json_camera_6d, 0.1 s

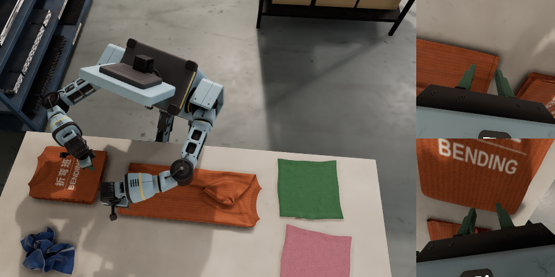R -573 125 1618, 2 45 89, -35 -83 43, 44. L -400 314 1527, 2 45 89, -99 -10 7, 44. Base. Camera 2418, -3 -46 -89
{"right": {"position": [-0.573, 0.125, 1.618], "rotation": [-0.935, 0.324, -0.142, -0.353, -0.832, 0.427], "gripper": 0.044}, "left": {"position": [-0.400, 0.314, 1.527], "rotation": [-0.120, 0.885, -0.450, -0.993, -0.098, 0.072], "gripper": 0.044}, "base": [0.000, 0.000, 0.000]}

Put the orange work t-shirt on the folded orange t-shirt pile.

{"right": {"position": [-0.552, 0.118, 1.623], "rotation": [-0.883, 0.430, -0.189, -0.469, -0.787, 0.401], "gripper": 0.044}, "left": {"position": [-0.401, 0.314, 1.528], "rotation": [-0.120, 0.885, -0.450, -0.993, -0.098, 0.072], "gripper": 0.044}, "base": [0.000, 0.000, 0.000]}
